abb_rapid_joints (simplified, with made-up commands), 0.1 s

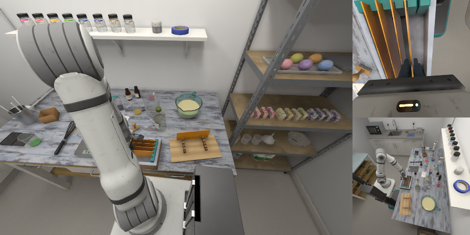R joints 59 20 144 1 17 118, 223 -266 93, 0 1 -100, -3 100 0, 13. Torso joints 605. Base. Head -84 47. Camera -68 71 757, 7 -68 -73, -99 -11 0
MoveAbsJ [58.7,19.6,143.6,1.2,16.9,118.5], v10, fine, tool0;
g_MoveTo 12.8;
Set_torso [604.7];
Set_base [0.0,0.0,0.0];
Set_head [-84.0,47.0];

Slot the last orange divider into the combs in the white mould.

MoveAbsJ [59.0,16.7,143.6,1.2,19.8,118.3], v150, fine, tool0;
